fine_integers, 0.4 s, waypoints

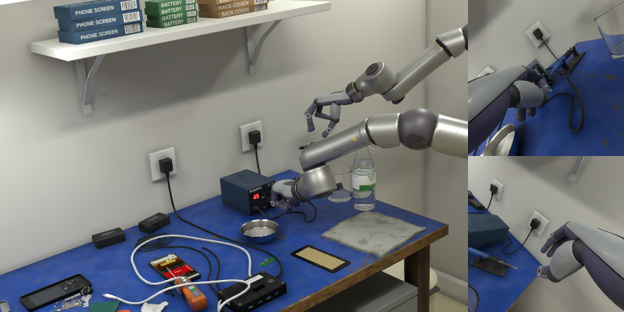R 764 -112 176, 33 12 -93, 94 -4 33, 30, tips 17 28 137, 25 75 138, 6 75 138, -11 31 88. L 767 172 15, 33 -20 -92, -78 50 -38, 0, tips 36 -86 103, 29 -124 133, 6 -27 84, -11 -25 77. Camera 68 1691 780, 46 -83 -33, -88 -46 -9
76359,-11196,17590,21115,20641,4958,3039,1675,2801,13699,2460,7482,13758,550,7498,13790,-1092,3091,8780,76698,17216,1542,-13928,25472,-4982,0,3605,-8564,10349,2938,-12392,13268,550,-2745,8384,-1059,-2469,7670

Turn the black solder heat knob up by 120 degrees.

76366,-11186,17584,21116,20641,4956,3047,1690,2791,13702,2491,7556,13754,550,7450,13783,-1088,3020,8720,77573,19151,3225,-13942,25495,-4922,0,3640,-8599,10375,2907,-12042,13428,550,-2724,8376,-1056,-2467,7653
